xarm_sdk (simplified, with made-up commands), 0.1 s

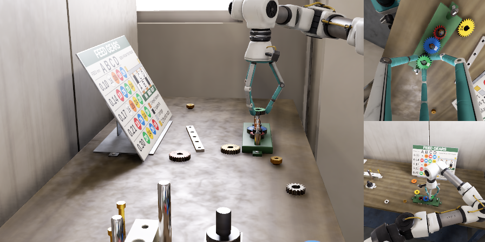R 240 -493 973, 0 0 -100, 71 -70 0, 39, tips 0 -26 199, 22 12 199, -24 13 199. Base. Camera 1200 429 1324, -57 -77 -28, -80 60 -1
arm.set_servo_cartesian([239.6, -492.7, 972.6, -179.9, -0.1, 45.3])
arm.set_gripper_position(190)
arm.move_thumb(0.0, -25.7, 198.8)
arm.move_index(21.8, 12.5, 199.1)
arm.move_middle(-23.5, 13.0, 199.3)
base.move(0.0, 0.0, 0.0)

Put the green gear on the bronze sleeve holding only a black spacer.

arm.set_servo_cartesian([240.2, -493.2, 971.5, -179.9, -0.1, 46.3])
arm.set_gripper_position(119)
arm.move_thumb(0.0, -15.3, 196.2)
arm.move_index(9.7, 3.9, 195.1)
arm.move_middle(-11.2, 4.4, 195.8)
